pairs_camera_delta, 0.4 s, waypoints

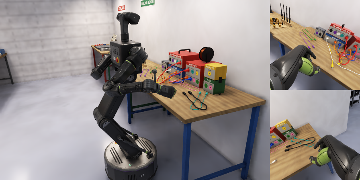R 239 17 1337, 29 26 92, 94 8 -32, 19, tips 15 24 124, 15 71 125, 7 43 74, -10 40 66, -22 39 60. L -106 -248 2106, 77 63 -13, -42 34 -84, 19, tips 14 -23 124, 15 -71 125, 6 -43 74, -10 -40 66, -21 -39 59. Base. Camera 1457, -5 -94 -34

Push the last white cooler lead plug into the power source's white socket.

R: position x=+0 y=-1 z=+1 rotation rx=-0.1 ry=+0.0 rz=+0.0 thumb thumb_x=+0 thumb_y=+0 thumb_z=+0 index index_x=+0 index_y=+0 index_z=+0 middle middle_x=+0 middle_y=+0 middle_z=+0 ring ring_x=+0 ring_y=+0 ring_z=+0 little little_x=+0 little_y=+0 little_z=+0 | L: position x=+0 y=+0 z=+1 rotation rx=-0.1 ry=+0.0 rz=+0.0 grip=-1 thumb thumb_x=+0 thumb_y=+0 thumb_z=+0 index index_x=+0 index_y=+0 index_z=+0 middle middle_x=+0 middle_y=+0 middle_z=+0 little little_x=+0 little_y=+0 little_z=+0 | base forward=-6 left=-45 turn_left=-1.6
